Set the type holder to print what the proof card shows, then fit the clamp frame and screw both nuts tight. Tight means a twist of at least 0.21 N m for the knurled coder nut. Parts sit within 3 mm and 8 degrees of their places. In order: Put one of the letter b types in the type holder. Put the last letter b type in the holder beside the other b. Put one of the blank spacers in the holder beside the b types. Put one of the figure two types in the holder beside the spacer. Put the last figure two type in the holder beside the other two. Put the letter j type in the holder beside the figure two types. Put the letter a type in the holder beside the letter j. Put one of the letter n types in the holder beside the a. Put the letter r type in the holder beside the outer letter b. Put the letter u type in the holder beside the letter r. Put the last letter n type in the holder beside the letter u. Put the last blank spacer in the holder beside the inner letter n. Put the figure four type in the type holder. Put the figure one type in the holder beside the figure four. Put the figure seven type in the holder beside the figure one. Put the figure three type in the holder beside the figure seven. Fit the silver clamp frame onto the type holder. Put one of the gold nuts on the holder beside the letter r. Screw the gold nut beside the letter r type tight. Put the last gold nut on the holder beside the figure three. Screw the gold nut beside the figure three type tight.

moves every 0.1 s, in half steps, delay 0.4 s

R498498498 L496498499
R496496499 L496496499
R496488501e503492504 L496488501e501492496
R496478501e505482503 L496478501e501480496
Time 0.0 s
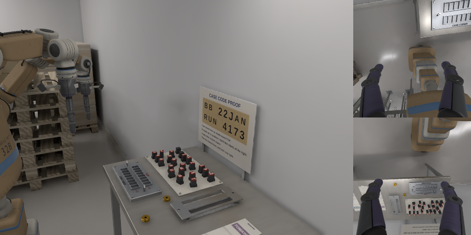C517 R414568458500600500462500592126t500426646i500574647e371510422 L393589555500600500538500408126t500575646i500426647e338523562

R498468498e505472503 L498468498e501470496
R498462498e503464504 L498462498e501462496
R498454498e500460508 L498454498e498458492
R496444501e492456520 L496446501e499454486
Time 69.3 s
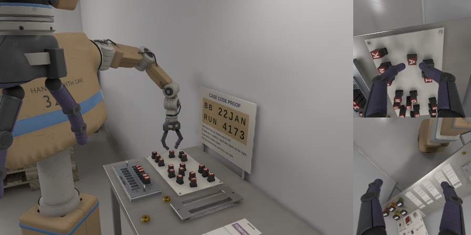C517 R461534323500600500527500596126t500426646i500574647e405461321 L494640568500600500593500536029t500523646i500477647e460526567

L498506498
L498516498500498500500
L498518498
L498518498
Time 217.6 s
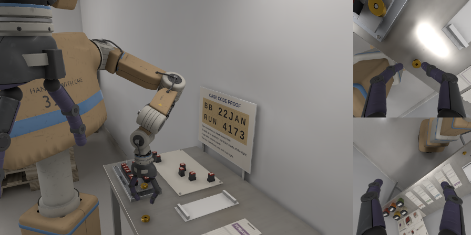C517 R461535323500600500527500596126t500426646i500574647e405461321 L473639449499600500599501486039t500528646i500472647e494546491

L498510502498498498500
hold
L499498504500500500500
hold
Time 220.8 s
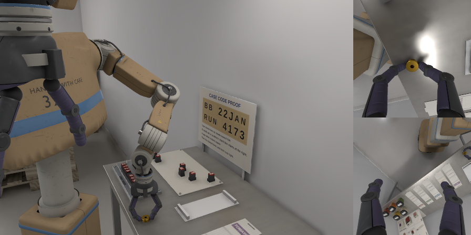C517 R461535323500600500527500596126t500426646i500574647e405461321 L474652444500600500598500521026t500522647i500479647e490554488

L499462504500496500500i500523491
L496442513500482500500
L490432524500462500500e524460518
L480442555500440500500e527458533
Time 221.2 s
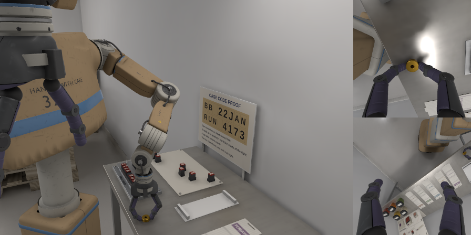C517 R461535323500600500527500596126t500426646i500574647e405461321 L474651445500600500598500521023t500521645i500481646e490553488

L470464585500422502500e521468555
L465482603500408502500e509490576
L465494605500400502500e497508586
L466498598502398502500
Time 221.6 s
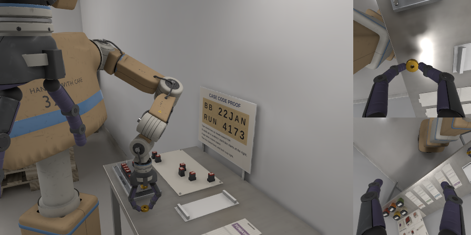C517 R461535323500600500527500596126t500426646i500574647e405461321 L473639448500600499592500540023t500520645i500481646e495546493

L467498592502398502500
L468498586500400502500
L470500585500398500500
L470500585500398500500
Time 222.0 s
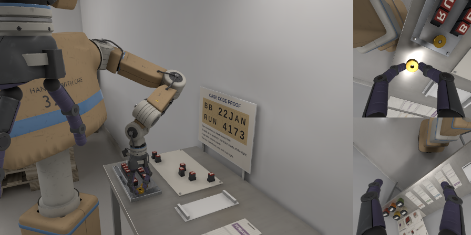C517 R461535323500600500527500596126t500426646i500574647e405461321 L466636469500600499545501590023t500520645i500481646e494546511

L470498585500398500500
L469498583500400500500
L468498588500398502500
L468498588500402502500
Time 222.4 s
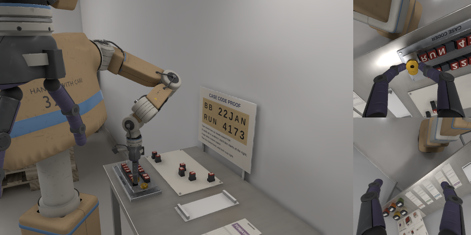C517 R461535323500600500527500596126t500426646i500574647e405461321 L459636488500600500470500595023t500520645i500481646e487548532

L467498590500404500500
L467498592500406500500
L469496594500414498500
L471496583500430498500
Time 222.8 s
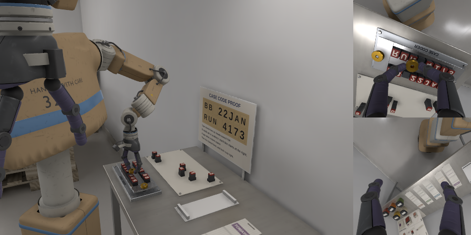C517 R461535323500600500527500596126t500426646i500574647e405461321 L452636506499600500412499547023t500520645i500481646e470541557

L476496574498446498500
L481498557498462498500
L484498544500472498500
L489504525500484500500
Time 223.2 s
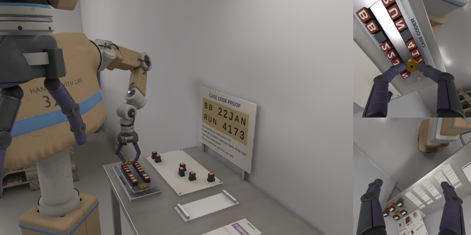C517 R461534323500600500527500596126t500426646i500574647e405461321 L446636524499600501401499488023t500520645i500481646e454529569

L492508510
L496504501
L498500498500500498500
L498498498
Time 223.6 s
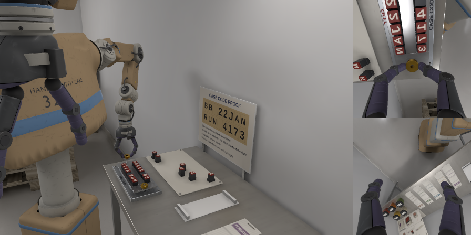C517 R461534323500600500527500596126t500426646i500574647e405461321 L441636538500600500410500456023t500520645i500481646e446520572

hold
hold
hold
hold
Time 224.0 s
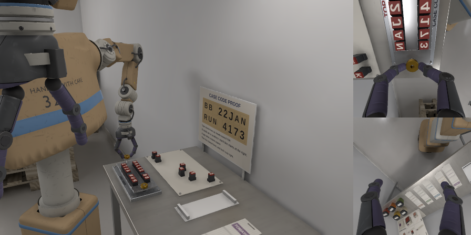C517 R461534323500600500527500596126t500426646i500574647e405461321 L441638539500600500411500455023t500520645i500481646e446520572

hold
hold
L497498496
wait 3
L498498498
L497502496
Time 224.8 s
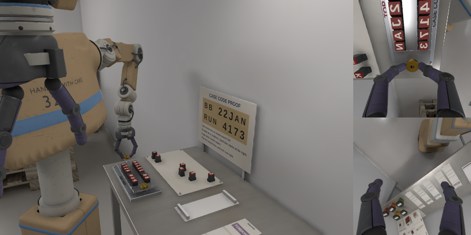C517 R461534323500600500527500596126t500426646i500574647e405461321 L441638538500600500411500455023t500520645i500481646e446521572

L497506496
L498506498
L498508498
L498508498
L496506501
L496508501
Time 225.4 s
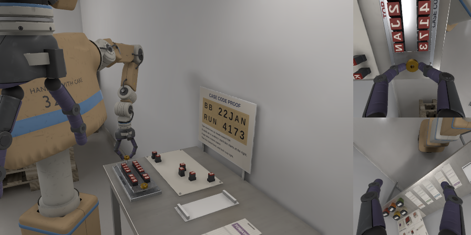C517 R461534323500600500527500596126t500426646i500574647e405461321 L441639538500600500411500455023t500520645i500481646e447522572

L498496500
hold
hold
hold
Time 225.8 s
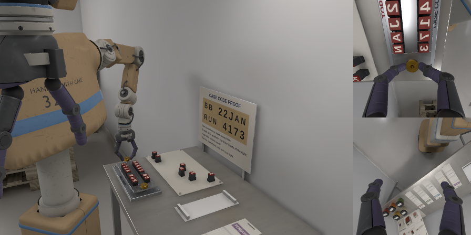C517 R461535323500600500527500596126t500426646i500574647e405461321 L441641538500600500411500455023t500520645i500481646e448524571

hold
hold
L496498501
L496500501
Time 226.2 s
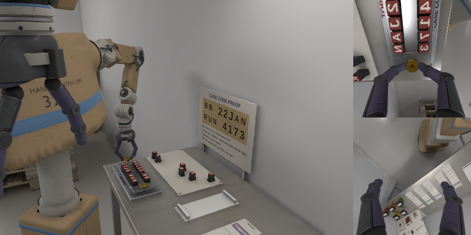C517 R461534323500600500527500596126t500426646i500574647e405461321 L441640538500600500411500455023t500520645i500481646e448523572

hold
L498500498
L498500498
L498500498
hold
L496500499
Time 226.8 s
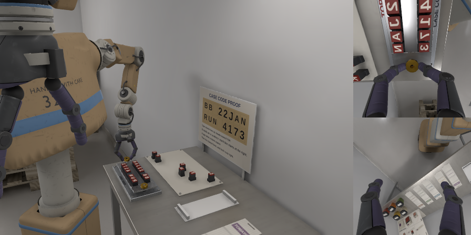C517 R461534323500600500527500596126t500426646i500574647e405461321 L441641538500600500411500455023t500520645i500481646e448524571

Lt500485495i500524490
L498500498
hold
hold
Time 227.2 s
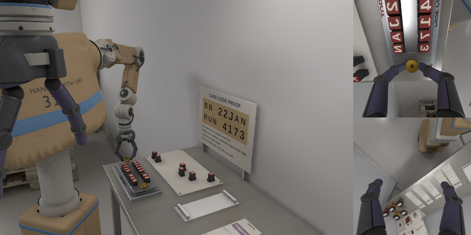C517 R461534323500600500527500596126t500426646i500574647e405461321 L441641538500600500411500455023t500520645i500481646e448524571

hold
L498500498
hold
hold
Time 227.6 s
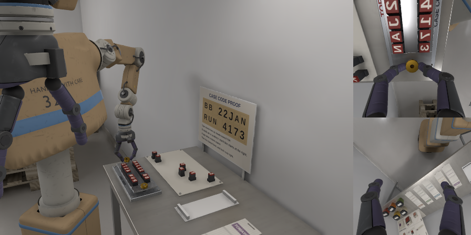C517 R461534323500600500527500596126t500426646i500574647e405461321 L441642538500600500411500455023t500520646i500481646e448524571

hold
hold
L498500498
hold
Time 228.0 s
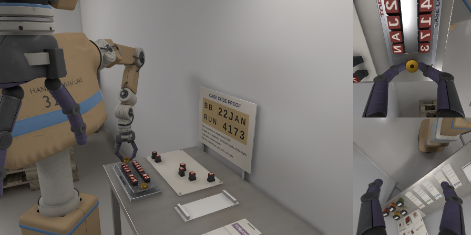C517 R461534323500600500527500596126t500426646i500574647e405461321 L441642538500600500411500455023t500520646i500481646e448525571

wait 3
L496496499
L498496500
hold
L499494496
L499496494
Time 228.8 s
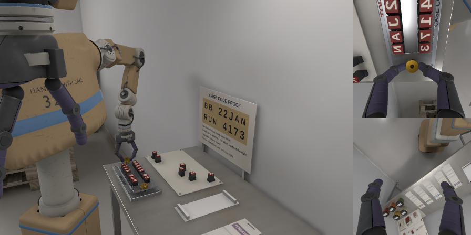C517 R461534323500600500527500596126t500426646i500574647e405461321 L441642538500600500411500455023t500520646i500481646e448525571

L499500496
hold
L498500498
L498502498
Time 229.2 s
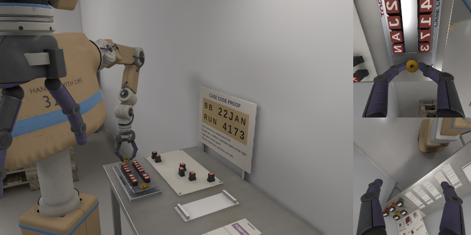C517 R461534323500600500527500596126t500426646i500574647e405461321 L441642538500600500411500455023t500520646i500481646e448524571

hold
L498502498
hold
L496500501
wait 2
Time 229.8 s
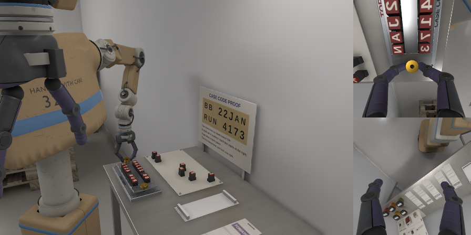C517 R461534323500600500527500596126t500426646i500574647e405461321 L441642538500600500411500455023t500520646i500481646e449525571

L498498498
L495496497
L496498499
hold
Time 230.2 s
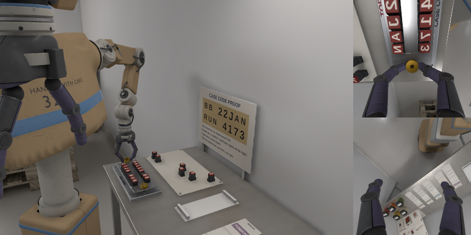C517 R461534323500600500527500596126t500426646i500574647e405461321 L441642538500600500411500455023t500520646i500481646e449525571

L496500499
L496502501
L496502499
L497502496
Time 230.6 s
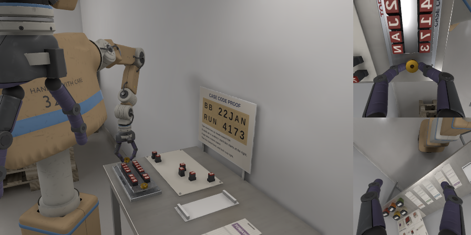C517 R461534323500600500527500596126t500426646i500574647e405461321 L441642538500600500411500455023t500520646i500481646e448525571

hold
L497500496
L498502498
hold
hold
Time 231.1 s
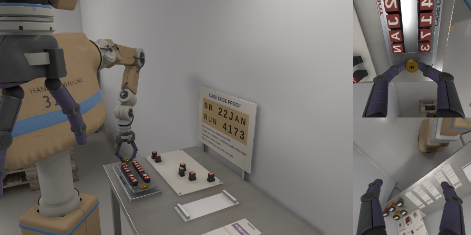C517 R461534323500600500527500596126t500426646i500574647e405461321 L441643538500600500411500455023t500520646i500480646e449525571

hold
L500500500
hold
L498500498500500500500
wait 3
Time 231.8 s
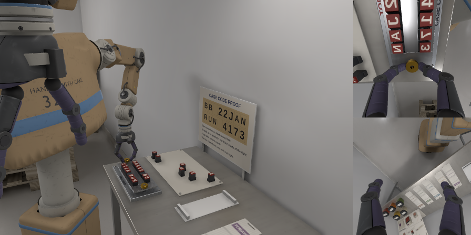C517 R461534323500600500527500596126t500426646i500574647e405461321 L441643539500600500411500455023t500520646i500481646e449525571

L498496500
hold
L500498498
L499494496
L499496496
hold
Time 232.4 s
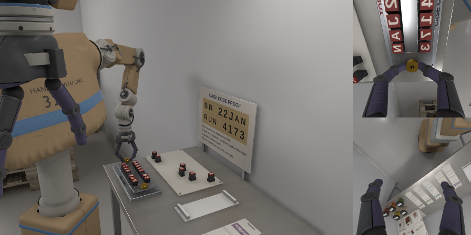C517 R461534323500600500527500596126t500426646i500574647e405461321 L441642539500600500411500455023t500520646i500481646e449525571

L500500498
hold
L498502498
hold
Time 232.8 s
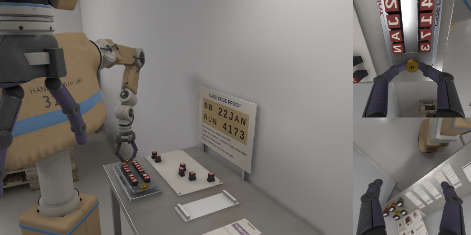C517 R461534323500600500527500596126t500426646i500574647e405461321 L441642538500600500411500455023t500520646i500481646e449525571

L498502498
hold
L498500498
L497498496
hold
L496500499
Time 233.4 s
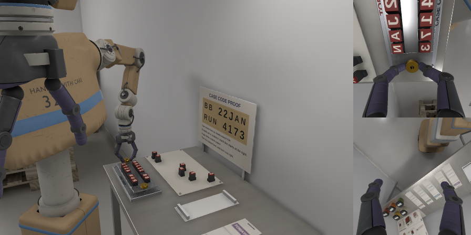C517 R461535323500600500527500596126t500426646i500574647e405461321 L441643538500600500411500455023t500520646i500481646e449525571

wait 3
L494498499
hold
L496498501
L496500501
hold
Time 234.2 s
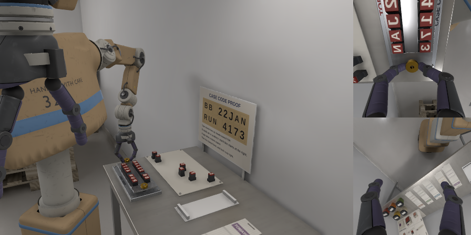C517 R461534323500600500527500596126t500426646i500574647e405461321 L441643539500600500411500455023t500520646i500481646e449525571

L496502499
L496502501
L494498503
L496498501
hold
L498500500
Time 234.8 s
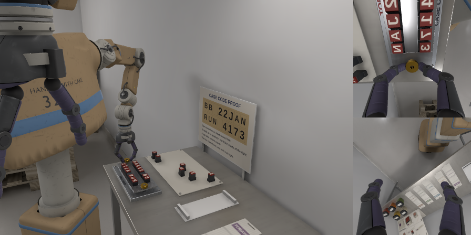C517 R461534323500600500527500596126t500426646i500574647e405461321 L441643539500600500411500455023t500520646i500481646e449525571

hold
L498502500
hold
L498498502
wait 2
L500500500
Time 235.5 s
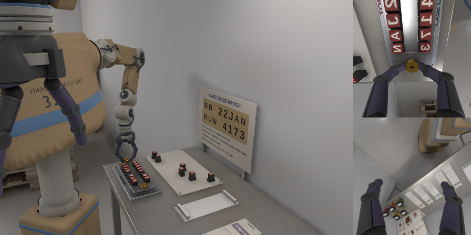C517 R461535323500600500527500596126t500426646i500574647e405461321 L441643539500600500411500455023t500520646i500481646e449525571

L500502500
hold
L500500502
L502498502
L504498499
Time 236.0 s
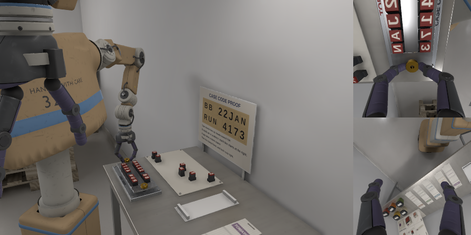C517 R461535323500600500527500596126t500426646i500574647e405461321 L441643539500600500411500455023t500520646i500481646e449525571

hold
L502496500
L500496500
L500500500
hold
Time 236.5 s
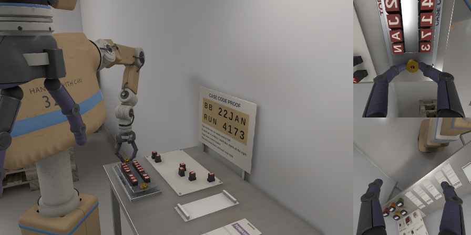C517 R461534323500600500527500596126t500426646i500574647e405461321 L441642539499600500411499455023t500521646i500481646e449525571

L500502498
hold
L500500498
L499498496
hold
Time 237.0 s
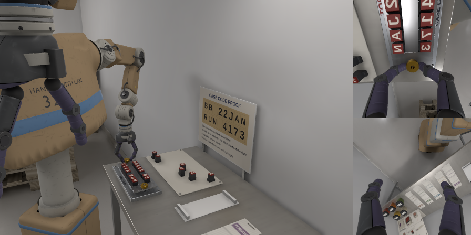C517 R461535323500600500527500596126t500426646i500574647e405461321 L441643539500600500411500455023t500521646i500481646e449525571

hold
L498500498
hold
L497502496
L497500494
L495496495
L495498497
L496500499
hold
